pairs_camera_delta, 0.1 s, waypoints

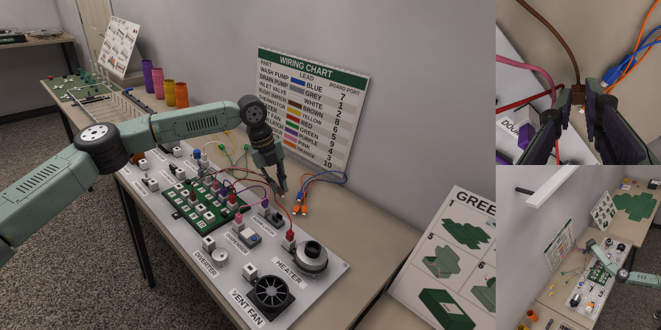R 90 61 842, 33 81 49, 91 -41 6, 15. Base. Camera 1450, 3 -82 -57

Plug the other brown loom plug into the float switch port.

position x=+0 y=+0 z=+0 rotation rx=+8.4 ry=+20.6 rz=+11.9 grip=-15 | base forward=+0 left=+0 turn_left=+0.0
